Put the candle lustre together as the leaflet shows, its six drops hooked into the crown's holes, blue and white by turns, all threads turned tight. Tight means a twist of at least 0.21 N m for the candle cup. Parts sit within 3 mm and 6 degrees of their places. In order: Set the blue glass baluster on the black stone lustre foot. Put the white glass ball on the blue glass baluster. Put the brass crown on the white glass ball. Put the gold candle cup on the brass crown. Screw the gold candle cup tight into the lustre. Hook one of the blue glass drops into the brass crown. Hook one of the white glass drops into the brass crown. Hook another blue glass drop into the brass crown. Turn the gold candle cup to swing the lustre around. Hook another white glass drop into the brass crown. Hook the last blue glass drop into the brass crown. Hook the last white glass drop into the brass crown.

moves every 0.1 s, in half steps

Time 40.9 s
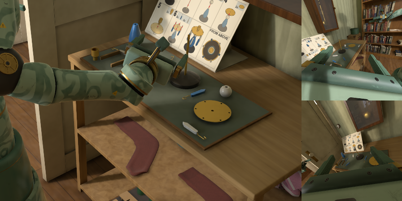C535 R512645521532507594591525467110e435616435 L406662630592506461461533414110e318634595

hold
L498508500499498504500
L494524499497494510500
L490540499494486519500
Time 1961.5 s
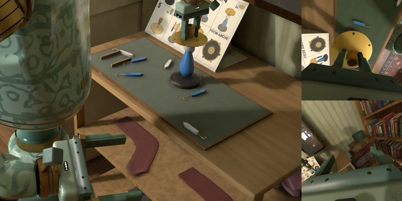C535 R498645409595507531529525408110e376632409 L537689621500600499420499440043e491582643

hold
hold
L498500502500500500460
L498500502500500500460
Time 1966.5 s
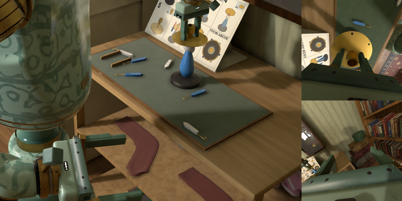C535 R498645409595507531529525408110e376632409 L537689621500600499420500440044e491582642

L498500500500500500460
L498500500500500500460
L500500500500500500460
L500500500498500500490
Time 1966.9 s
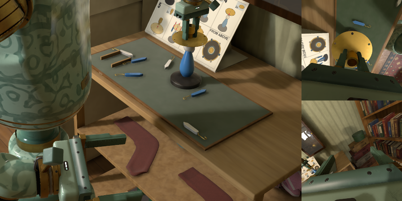C535 R498645409595507531529525408110e376632409 L537689621500600499420500440029e491582642

L500500500500500500490
L500500500500500500490
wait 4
L500502500
hold
hold
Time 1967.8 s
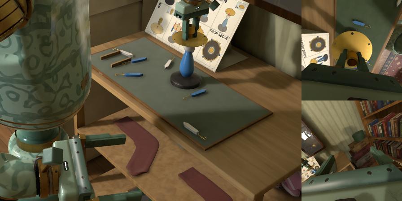C535 R498645409595507531529525408110e376632409 L537689621500600499420500440029e491582642

L500502500500500500515
hold
hold
L498500500
L498500500500500500460
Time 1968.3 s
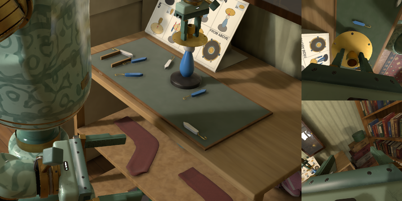C535 R498645409595507531529525408110e376632409 L537689621500600499420500440044e491582642

L498500500500500500460
L500500500500500500467
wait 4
L498502500
hold
hold
L500502500500500500515
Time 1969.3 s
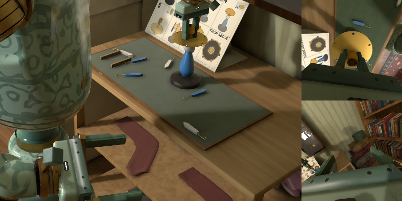C535 R498645409595507531529525408110e376632409 L537689621500600499420500440029e491582642

hold
hold
hold
L498500502498500500460
